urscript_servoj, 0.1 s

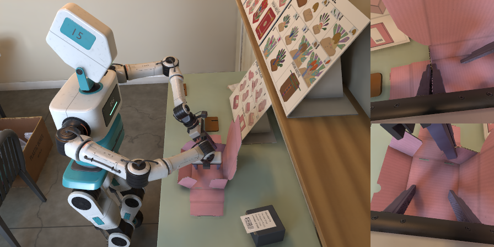R joints 80 21 -93 66 -71 63 -58, 551 -14 19, -4 49 -87, 100 9 0, 90. L joints 90 26 -105 100 -128 72 89, 575 92 53, 56 4 -83, 6 -100 0, 3. Torso joints 371. Base. Camera 670 -1125 1171, -15 77 -62, 99 14 -6
servoj([1.3997, 0.3736, -1.6187, 1.1498, -1.2385, 1.0988, -1.0067]) # right
rq_move(76) # right
servoj([1.5710, 0.4451, -1.8263, 1.7493, -2.2352, 1.2560, 1.5506]) # left
rq_move(249) # left
set_torso([0.371])
set_base([0.000, 0.000, 0.0000])

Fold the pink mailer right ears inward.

servoj([1.3837, 0.3681, -1.6385, 1.1435, -1.2620, 1.0788, -0.9940]) # right
servoj([1.5537, 0.4371, -1.8302, 1.7092, -2.2184, 1.2251, 1.5137]) # left
rq_move(245) # left
set_torso([0.369])
set_base([0.000, 0.000, -0.0003])
